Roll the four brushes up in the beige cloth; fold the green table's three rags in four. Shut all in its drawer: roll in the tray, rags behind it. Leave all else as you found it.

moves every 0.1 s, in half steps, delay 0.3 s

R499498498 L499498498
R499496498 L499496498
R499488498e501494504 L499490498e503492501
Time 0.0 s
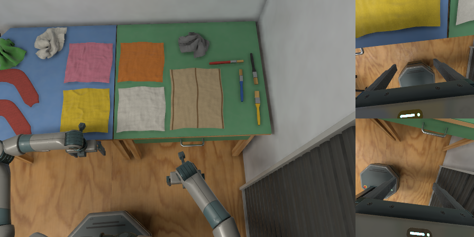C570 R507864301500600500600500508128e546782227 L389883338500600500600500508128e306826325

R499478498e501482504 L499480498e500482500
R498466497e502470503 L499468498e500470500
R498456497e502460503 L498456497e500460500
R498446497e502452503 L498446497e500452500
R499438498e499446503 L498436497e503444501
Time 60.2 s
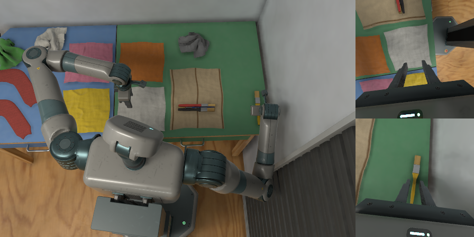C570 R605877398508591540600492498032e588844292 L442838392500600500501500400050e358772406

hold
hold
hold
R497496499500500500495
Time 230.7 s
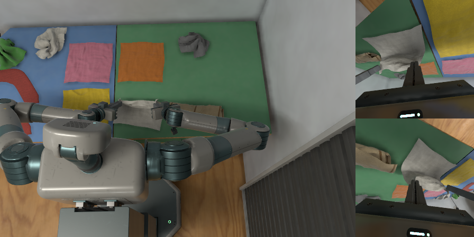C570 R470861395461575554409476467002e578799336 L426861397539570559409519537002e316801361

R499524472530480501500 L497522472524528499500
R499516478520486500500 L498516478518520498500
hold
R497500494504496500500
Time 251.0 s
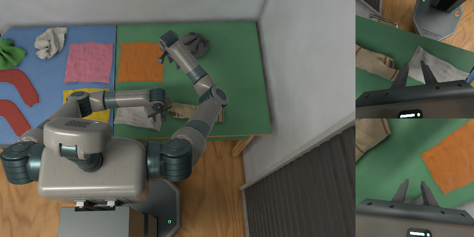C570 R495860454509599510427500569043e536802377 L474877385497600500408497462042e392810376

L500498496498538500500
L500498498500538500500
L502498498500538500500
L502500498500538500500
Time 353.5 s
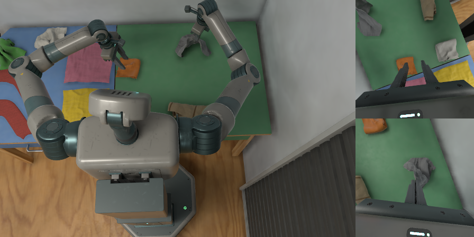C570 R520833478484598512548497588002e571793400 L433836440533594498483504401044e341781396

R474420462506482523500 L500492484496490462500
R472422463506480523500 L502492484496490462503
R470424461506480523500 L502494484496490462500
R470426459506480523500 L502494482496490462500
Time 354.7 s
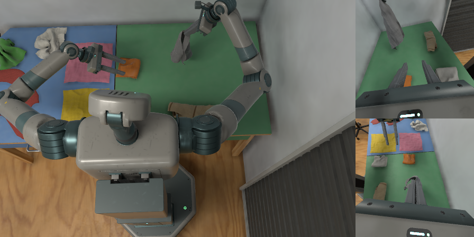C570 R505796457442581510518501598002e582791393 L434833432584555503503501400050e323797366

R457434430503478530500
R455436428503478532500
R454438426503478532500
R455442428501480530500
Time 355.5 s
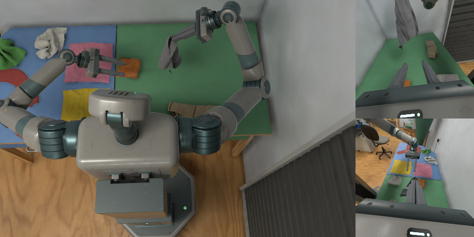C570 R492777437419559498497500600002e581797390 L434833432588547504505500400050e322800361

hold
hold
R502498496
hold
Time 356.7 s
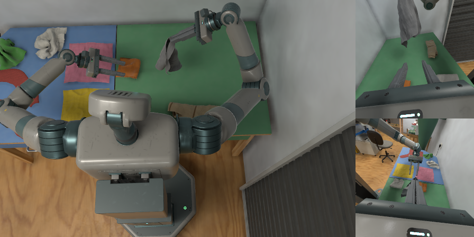C570 R491777436418557496495500600002e581798389 L434833432588547504505500400050e322800361

hold
hold
hold
hold
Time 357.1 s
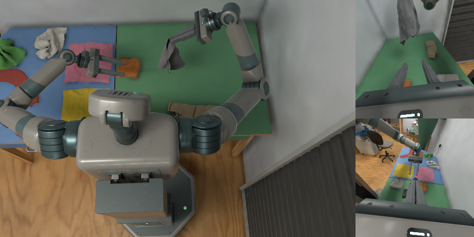C570 R491777436418557496495500600002e581798389 L434833432588547504505500400050e322800361

hold
hold
hold
hold
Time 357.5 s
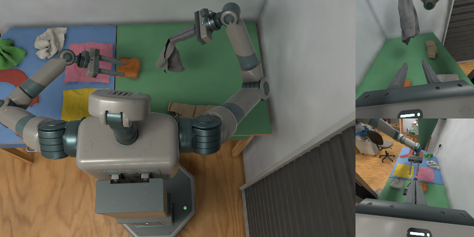C570 R491777436418557496495500600002e581798389 L434833432588547504505500400050e322800361

hold
hold
hold
hold
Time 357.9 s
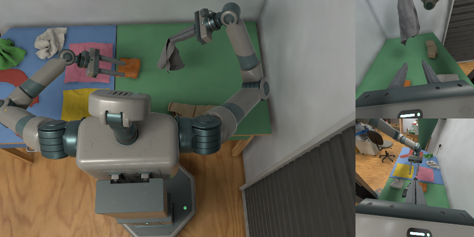C570 R491777436418557496495500600002e581798389 L434833432588547504505500400050e322800361

hold
hold
hold
hold
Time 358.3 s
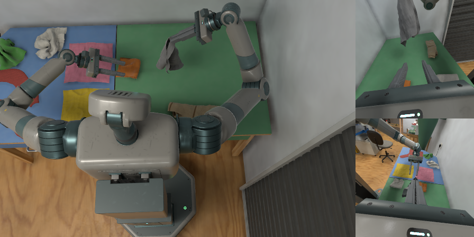C570 R491777436418557496495500600002e581798389 L434833432588547504505500400050e322800361

hold
hold
hold
hold
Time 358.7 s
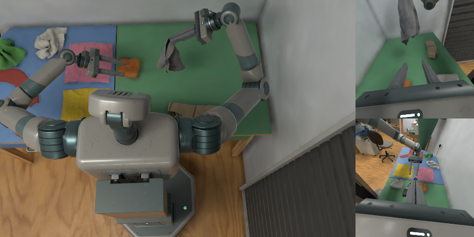C570 R491777436418557496495500600002e581798389 L434833432588547504505500400050e322800361

hold
hold
hold
hold
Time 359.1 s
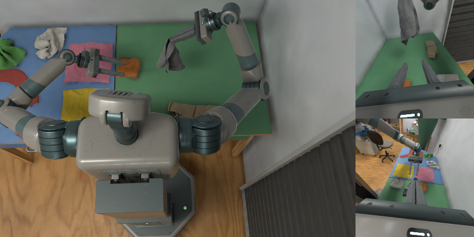C570 R491777436418557496495500600002e581798389 L434833432588547504505500400050e322800361

hold
hold
hold
hold
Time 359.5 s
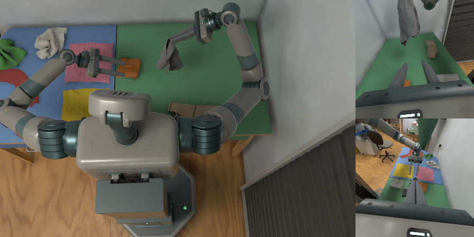C570 R491777436418557496495500600002e581798389 L434833432588547504505500400050e322800361

hold
hold
hold
hold
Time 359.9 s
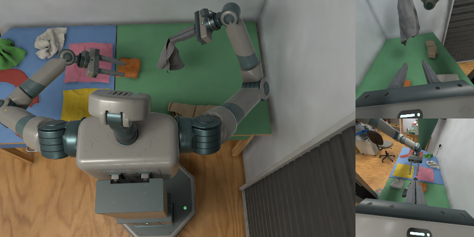C570 R491777436418557496495500600002e581798389 L434833432588547504505500400050e322800361

hold
hold
hold
R500498502502508500500 L510494501506490497500
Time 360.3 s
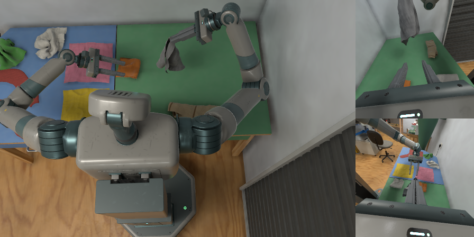C570 R491777436418557496495500600002e581798389 L434833432588547504505500400050e322800361

R499496508502514500500 L521490506510482495500
R499496512500520500500 L529486507514476495500e494504480
R499496514500522500500e499510492 L533484509516474494500e494506482
R499498514500522502500 L533482509516472494500
R500498516500522502500 L531484511515472492500
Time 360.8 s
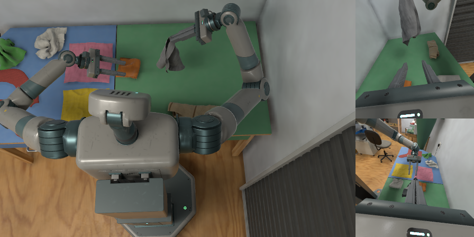C570 R491776437418558500500499600002e582798388 L436832432588546511511503401050e322801359

R498498516500522500500 L531484509515472492500
R500498516500524500500 L531484509515474492500
R497498514500524500500 L533482509515474492500
R499498514500524500500 L533482509515474492500
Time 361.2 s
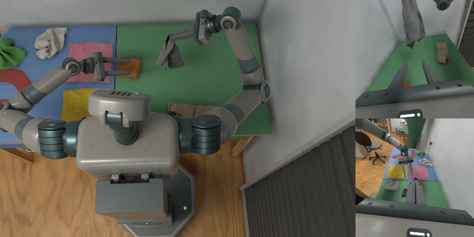C570 R491776440419557512514500599002e582800387 L441830435586541531528512405050e321802356

R499498514500522500500 L535482509515474492500
R499500514500522500500 L533484509516472494500
R499500514502522500500 L531484511516472494500
R497498514502524500500 L529484511516472494500
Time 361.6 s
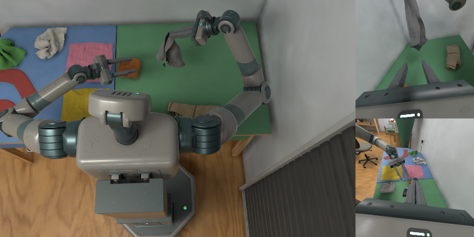C570 R491776443421557521526500597002e583800386 L446827436583535544540518410050e327812351

R498498516500524500500 L529484511515472492500
R498498516500524500500 L529484511515470492500
R500498516500522500500 L529486511515470492500
R499496514500522500500 L529484511516472494500
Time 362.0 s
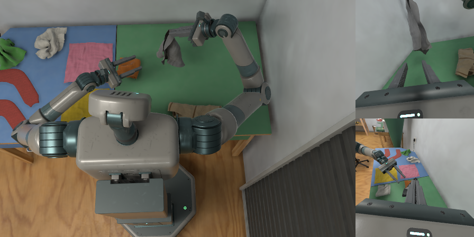C570 R490777446425557533540500592002e583801385 L453825438575527561556524421050e341827342

R499498514500522500500 L529486511516472494500
R497498514500524500500 L531484511516472494500
R495498515502524500500 L529486511516472494500
R497498514502524500500 L529484509514472495500
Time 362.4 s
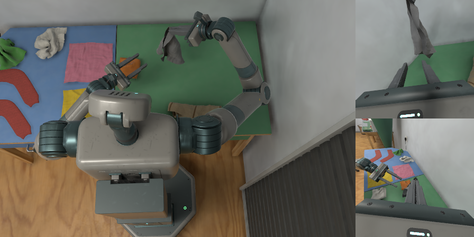C570 R490776449430557542551500586002e582801386 L458822440565518574568528433050e360840331

R497498514500522500500 L529484509514472495500
R497498514500520500500 L529486507513472493500
R497496510500514500500 L521490506510480495500
hold
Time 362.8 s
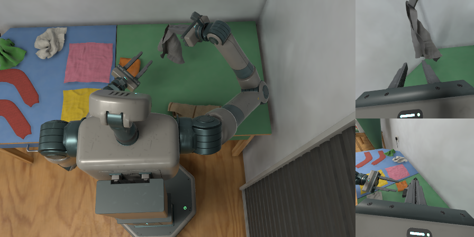C570 R490777451435557551561499579002e580802387 L462820442555511583578530445050e383847321

R498498500500504500500
hold
hold
R498498496
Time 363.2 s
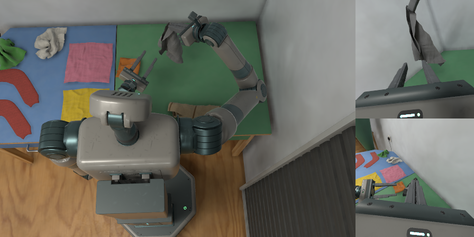C570 R490776453439557555567500574002e578802388 L466819443546505589584531455050e396849315

hold
hold
hold
hold
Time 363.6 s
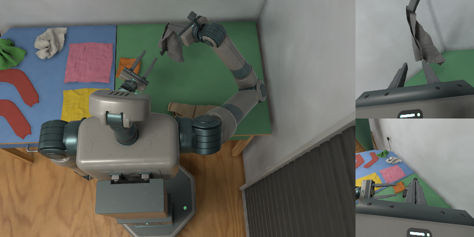C570 R490777453440557555567500574002e578802388 L466819443546505589584531455050e396849315

hold
hold
hold
hold
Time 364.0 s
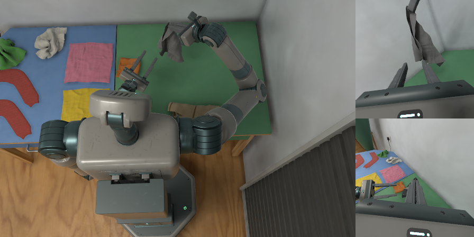C570 R490777453440557555567500574002e578802388 L466819443546505589584531455050e396849315

hold
hold
hold
hold
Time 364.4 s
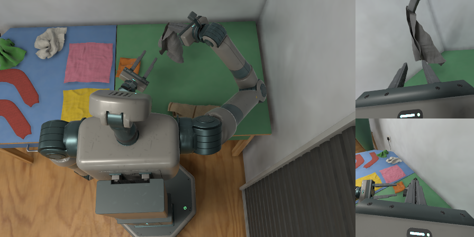C570 R490777453440557555567500574002e578802388 L466819443546505589584531455050e396849315

hold
hold
hold
hold
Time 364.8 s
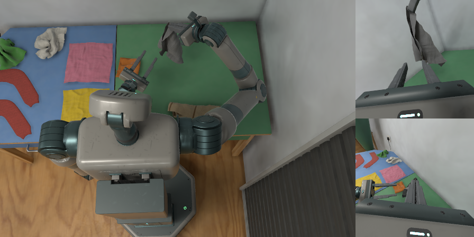C570 R490777453440557555567500574002e578802388 L466819443546505589584531455050e396849315

hold
hold
hold
L498498496502500500500e491500507
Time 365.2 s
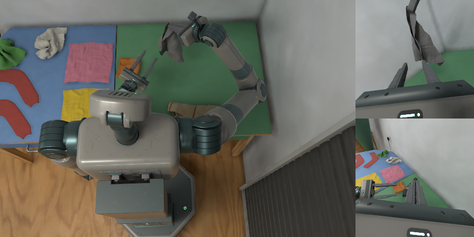C570 R490777453440557555567500574002e578802388 L466819443546505589584531455050e396849315

Le474498517
L498498498e458496526
Le451494533
L498498498500500498500e453494533
L501500494495498486500e485498508
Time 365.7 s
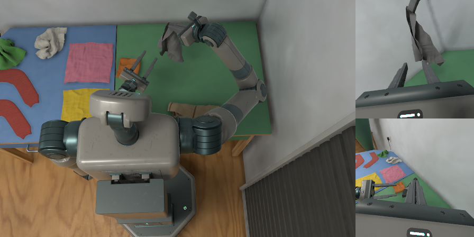C570 R490777453440557555567500574002e578802388 L466819443546505589584531455050e393849317

L505504487491494473500
L511506485486492463500
L513508485486492461500
L513506489488492461500
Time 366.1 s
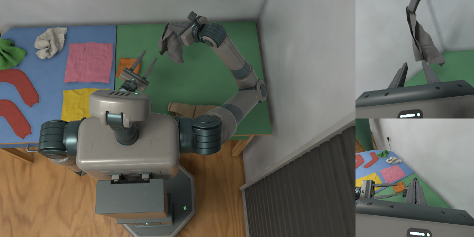C570 R490777453440557555567500574002e578802388 L466819443545504589585528455050e390848318

L513508491488492463500
L511506493489492467500
L513504493489494469500
L514504495491494473500e552496477
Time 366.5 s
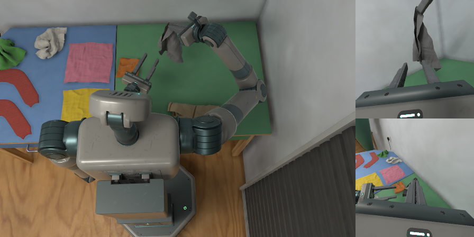C570 R490776453440557555567500574002e578802388 L469821441541501591591502459050e402848309

L514504497491494475500e545496483
L514502497494496480500e541496488
L514500499494496482500e539494490
L516500498e535494492
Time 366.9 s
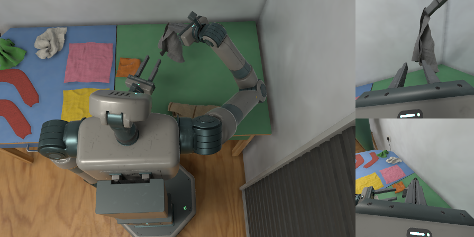C570 R490777453440557555567500574002e578802388 L471822440538500592591486462050e411848305

L518500500497498492500e530494497
L517500504e523496508
L517498512e514500521
L517498528500500498500e506504540
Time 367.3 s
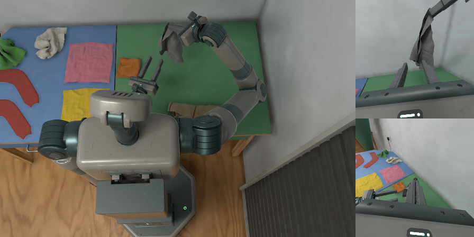C570 R490776453440557555567500574002e578802388 L474822441536500593591477465050e417847303

L516498541
L515498553e503504566
L516496557e499502572
L512496543e496502559
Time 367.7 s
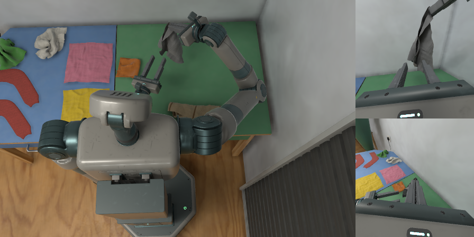C570 R490777453440557555567500574002e578802388 L477822444536500593590475465050e419847307

Le495500535
hold
hold
hold
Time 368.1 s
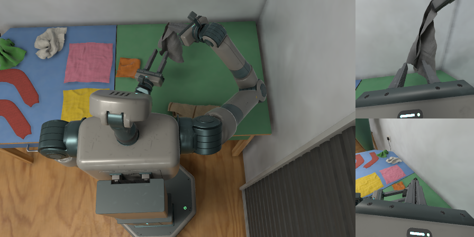C570 R490777453440557555567500574002e578802388 L480822453536500593590475465050e419847317

hold
hold
hold
L496498498
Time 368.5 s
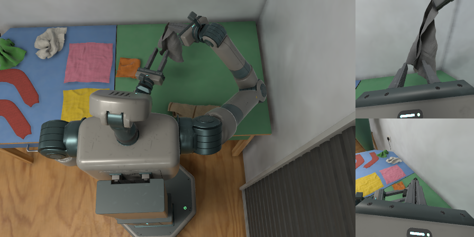C570 R490776453440557555567500574002e578802388 L480822452536500593590475465050e419847317

hold
L496498498
hold
hold
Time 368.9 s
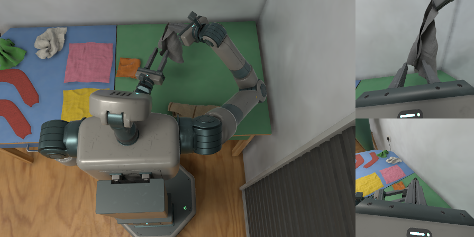C570 R490777453440557555567500574002e578802388 L480822453536500593590475465050e419847317

hold
L498500498500500500493
hold
L498500498500500500493
L498500498
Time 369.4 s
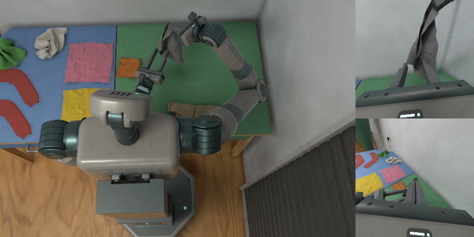C570 R490777453440557555567500574002e578802388 L480822453536500593590475465044e419847317

L498500498500500500493
hold
hold
L498498496500500500493
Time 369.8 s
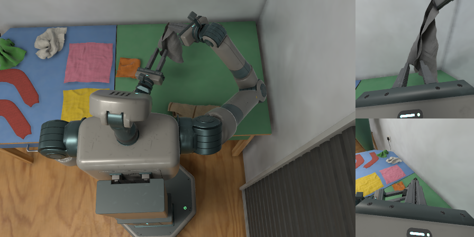C570 R490777453440557555567500574002e578802388 L480823453536500593590475465030e418847317

hold
L498498498500500500493
L498500498
L498500498500500500494
